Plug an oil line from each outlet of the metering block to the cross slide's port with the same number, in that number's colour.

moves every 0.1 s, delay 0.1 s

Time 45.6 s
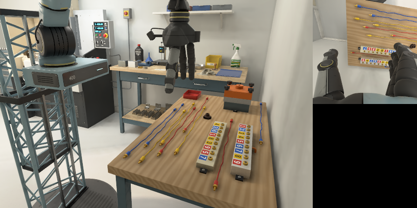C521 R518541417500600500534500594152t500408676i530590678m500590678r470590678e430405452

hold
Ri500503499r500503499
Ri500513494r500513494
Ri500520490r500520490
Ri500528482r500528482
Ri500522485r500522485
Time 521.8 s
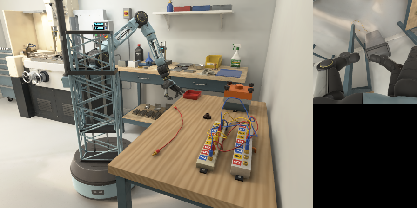C521 R538651689535590473576490564025t500474658i530625657m500523660r470625657e464487732

R499500503 B500500496
R499500503 B500500495
R499500504500499500500 B500500494
R499500505 B500500493
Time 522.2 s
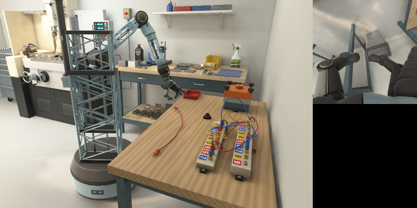C521 R538651689535590473576490564025t500474658i530625657m500523660r470625657e464487731

R498500506500499500500 B500500492
R498500507500498500500 B500500492
R498500508 B500500491
R497500509500499500500 B500500490
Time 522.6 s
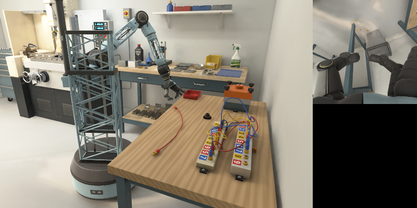C521 R539651688535590473576490564025t500474658i530625657m500523660r470625657e465487731

R497500510500498500500 B500500490
R497500511500498500500 B500500489
R497500511500498500500 B500500488
R498500511501498500500 B500500487
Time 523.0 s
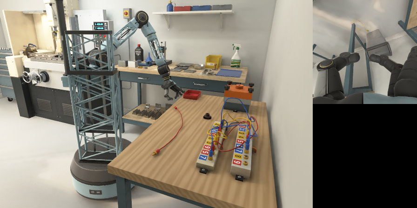C521 R538651687534590473577490563025t500474658i530625657m500523660r470625657e465487731

R497500513501497500500 B500500487
R497500514500497500500 B500500486
R496500515500497500500 B500500486
R496500515500497500500 B500500485
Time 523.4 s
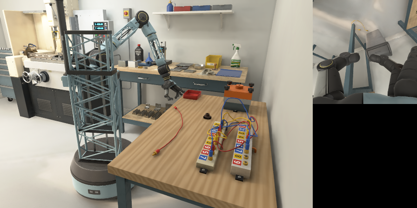C521 R539651687534590473577489563025t500474658i530625657m500523660r470625657e466487731

R496500515500497500500 B500500484
R496500515500497500500 B500500483
R496500517500497500500 B500500483
R495500518500497500500 B500500482
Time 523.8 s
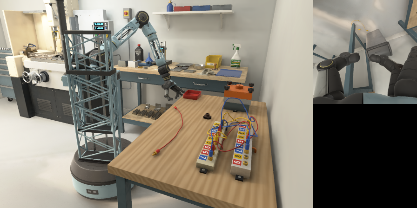C521 R539651686534590473577489563025t500474658i530625657m500523660r470625657e466487732

R495500519500497500500 B500500481
R495500519500496500500 B500500481
R495500520500496500500 B500500481
R494500520500496500500 B500500480
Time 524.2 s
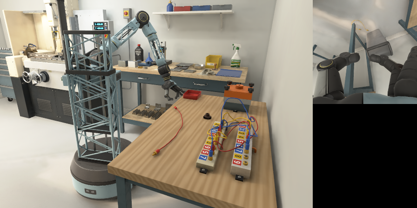C521 R539651686534590473577489563025t500474658i530625657m500523660r470625657e466487732

R494500521500496500500 B500500479
R495500521500496500500 B500500479
R495500522500496500500 B500500479
R494500523500496500500 B500500478
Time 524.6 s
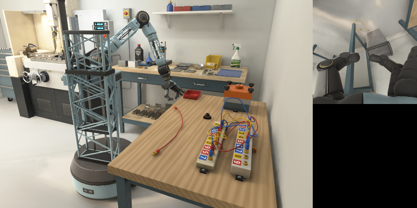C521 R539651686534590473577489563025t500474658i530625657m500523660r470625657e467487733

R494500524500496500500 B500500478
R494500524500495500500 B500500478
R494500524500495500500 B500500477
R494500524500495500500 B500500476
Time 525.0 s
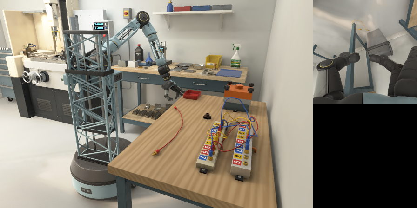C521 R539651686534590473577490563025t500474658i530625657m500523660r470625657e467487733

R494500525500495500500 B500500476
R494500525500495500500 B500500476
R494499526500495500500 B500500476
R493500526500495500500 B500500476
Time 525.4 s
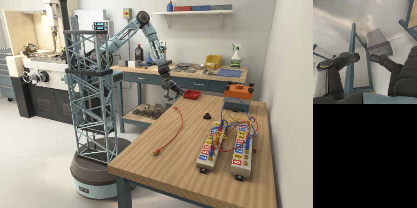C521 R539651686534590473577490563025t500474658i530625657m500523660r470625657e467488734

R493500526501495500500 B500500476
R493500526501495500500 B500500475
R494500526500495500500 B500500475
R493500526500495501500 B500500475
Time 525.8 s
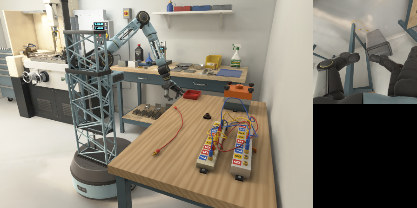C521 R539651686535590473577489563025t500474658i530625657m500523660r470625657e467487734

R493500527500495501500 B500500475
R493500526500495500500 B500500474
R493500528500495500500 B500500474
R493500528500495500500 B500500474
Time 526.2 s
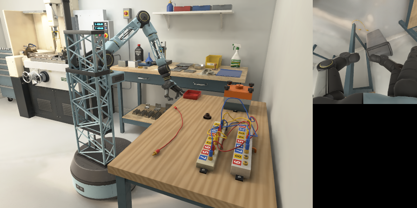C521 R539651686534590473577490563025t500474658i530625657m500523660r470625657e468487733

R493500527500495500500 B500500475
R492500528500495500500 B500500475
R493500528500495500500 B500500475
R494500527500495500500 B500500474
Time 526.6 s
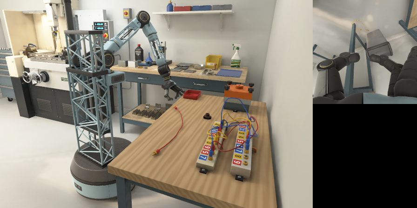C521 R539651687534590473577490563025t500474658i530625657m500523660r470625657e468487734

R493500527500494500500 B500500474
R493500527500494500500 B500500475
R493500528501495500500 B500500475
R493500528501495500500 B500500475
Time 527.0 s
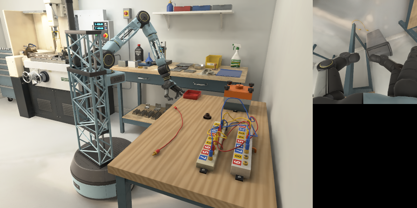C521 R539651687534590473577490563025t500474658i530625657m500523660r470625657e468487734

R493500527500495500500 B500500475
R493500527500495500500 B500500476
R493500526500495500500 B500500476
R493500526500495500500 B500500476
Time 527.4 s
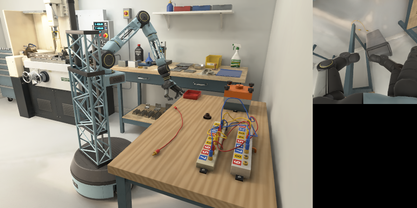C521 R539651688534590473577489563025t500474658i530625657m500523660r470625657e467487734

R493500526500495500500 B500500476
R493500526500495500500 B500500477
R493500525500495500500 B500500477
R493500525500495500500 B500500477
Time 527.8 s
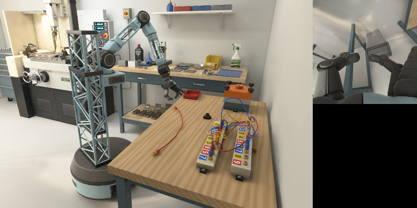C521 R539651688534590473576490564025t500474658i530625657m500523660r470625657e467487735

R493500524500495500500 B500500477
R493500524500495500500 B500500478
R493500525500495500500 B500500479
R494500524500496500500 B500500479
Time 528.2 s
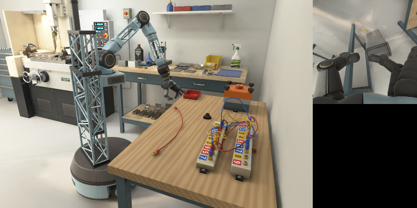C521 R538651689535590473576490564025t500474658i530625657m500523660r470625657e466487735

R494500523500496500500 B500500480
R494500523501496500500 B500500480
R494500522501496500500 B500500480
R494500521500496500500 B500500481
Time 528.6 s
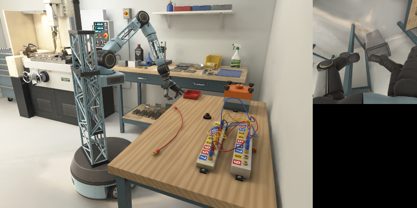C521 R538651690535590474576489564025t500474658i530625657m500523660r470625657e466487735

R494500520500496500500 B500500482
R494500521500496500500 B500500482
R495500520500496500500 B500500483
R495500519500496500500 B500500483
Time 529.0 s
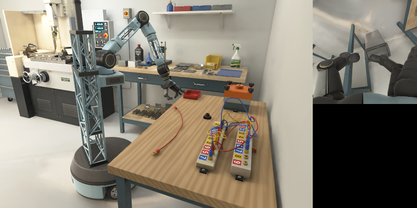C521 R538651690535590474576489565025t500474658i530625657m500523660r470625657e465487735

R495499519500496500500 B500500484
R495500518500496500500 B500500485
R495500517500497500500 B500500486
R495500516500497500500 B500500486
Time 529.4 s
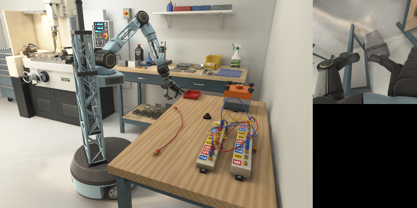C521 R538651691535590474575490566025t500474658i530625657m500523660r470625657e464487736

R496500515500497500500 B500500486
R496500515500497500500 B500500487
R496500515500497500500 B500500488
R496500514501497500500 B500500489
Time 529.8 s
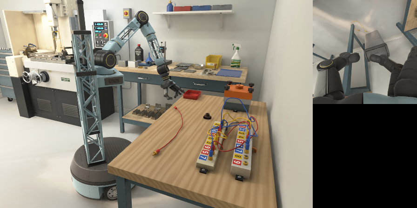C521 R538651692535590474575490566025t500474658i530625657m500523660r470625657e464487736

R496500513 B500500490
R496500512500498500500 B500500490
R497500511500497500500 B500500491
R497500510 B500500492
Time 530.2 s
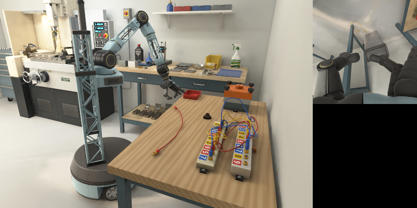C521 R537651693535590475574489566025t500474658i530625657m500523660r470625657e463487736

R497500509500498500500 B500500493
R497500509 B500500493
R498500508500499500500 B500500494
R499500507500499501500 B500500495
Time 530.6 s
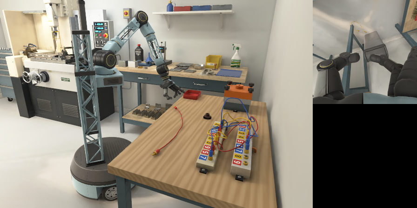C521 R537651694536590475574489567025t500474658i530625657m500523660r470625657e463487736

R498499506500498501500 B500500496
R498499505 B500500496
R498500504
R499501503 B500500498
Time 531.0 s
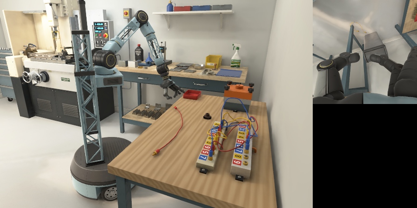C521 R537651695535590475574490567025t500474658i530625657m500523660r470625657e463486735

R499500503500499500500
R499500503
R499500502
hold
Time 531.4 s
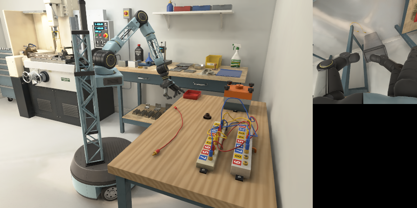C521 R536651696535590475573490567025t500474658i530625657m500523660r470625657e463486735

hold
hold
R500504500e500504500
R500510500e500511500
R500514500e500514500
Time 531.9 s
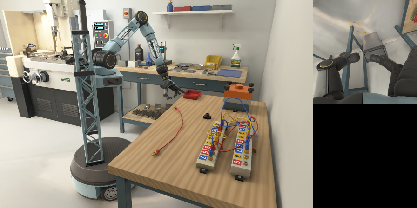C521 R536653696535590475573490567025t500474658i530625657m500523660r470625657e463489736

R500511500e500511499
hold
hold
hold
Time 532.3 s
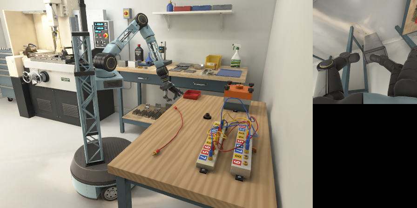C521 R536656696535590475573490567025t500474658i530625657m500523660r470625657e462491735

hold
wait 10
R500499499
hold
hold
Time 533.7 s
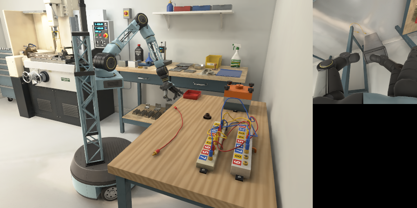C521 R536656696535590475573490567025t500474658i530625657m500523660r470625657e462491735

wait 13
Re501500499
Re501499499
Re501499499
Re501499499
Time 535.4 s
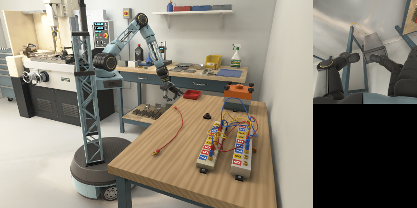C521 R536656696535590475573490567025t500474658i530625657m500523660r470625657e463491735

Re501499498
Re502499498
R500500499e503498496
Re505497493
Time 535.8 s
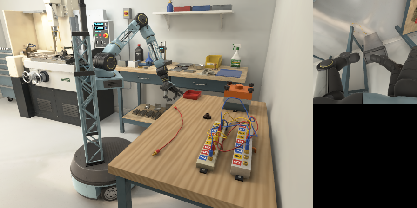C521 R536656696535590475573490567025t500474658i530625657m500523660r470625657e463491735

Re506496492
Re505496492
Re505496492
Re505496492
Re505496492
Re505496493
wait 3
R499501500499500500500
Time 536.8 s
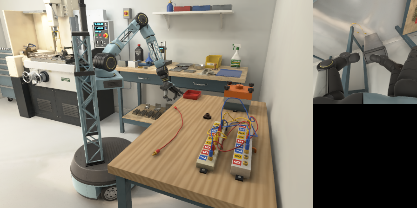C521 R536656695535590475573490567025t500474658i530625657m500523660r470625657e463491734

R498502499
R497503498499501501500
R496504497500501502500
R495506496500501503500
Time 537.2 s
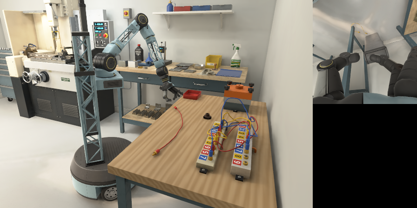C521 R535657695533591474574492567025t500474658i530625657m500523660r470625657e464491735

R495507495499501503500
R494507495499501504500e512499488
R494507495499501504500e515497484
R495507494499501503500e515498484
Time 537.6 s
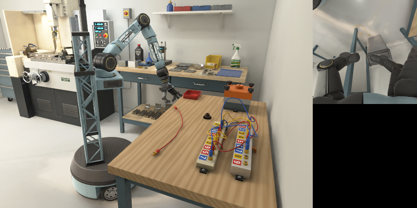C521 R532660692528592472575497566025t500474658i530625657m500523660r470625657e468491730

R495507494499501503500
R496507494499501503500e516498482
R498506494499501503500e517498479
R500505494e517498479
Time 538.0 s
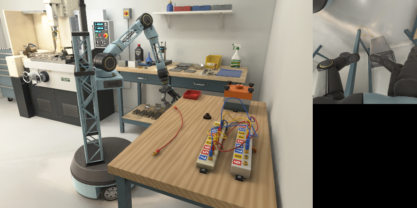C521 R531664690524592470576501565025t500474658i530625657m500523660r470625657e475491724

R501504495500501501500e516498479
R503503495e515498479
R505503496e514499479
R506501497500500499500e513499479
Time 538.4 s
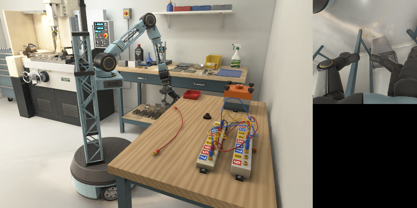C521 R532665688523592470577502564025t500474658i530625657m500523660r470625657e481491715

R508500498500500497500e512498480
R510500499501500497500e511499481
R510500500501500497500e510499482
R510499502501499497500e509499483
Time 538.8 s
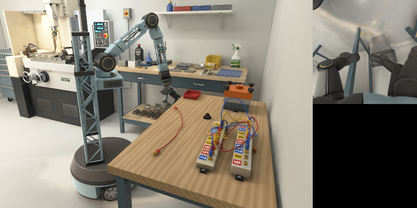C521 R536665687526592470577499564025t500474658i530625657m500523660r470625657e485490708

R511498503502499496500e508499484
R511498502502500496500e507499486
R509498501502500497500e505500488
R508498502501499497500e504500490
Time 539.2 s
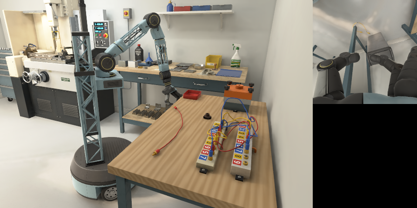C521 R540664688531591472576493564025t500474658i530625657m500523660r470625657e489490701

R507498502501500497500e503500492
R505499502e503500494
R503500501501500499500
R501500500
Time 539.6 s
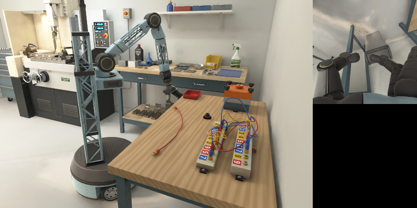C521 R543664689534590473576490564025t500474658i530625657m500523660r470625657e490490698

hold
hold
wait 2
R500502500
R500506500e500506500
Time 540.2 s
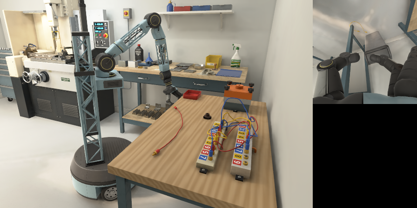C521 R543664689535590474576489564025t500474658i530625657m500523660r470625657e491490697

R500509500e499509500
R499512500e498512500
R500514500e499515500
R500518500e500518500
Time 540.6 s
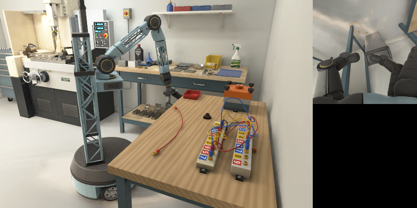C521 R543670689535590474576489564025t500474658i530625657m500523660r470625657e491495697

R500521500e501521500
R500524500e502524501
R500526500e503525501
R500523500e502523500
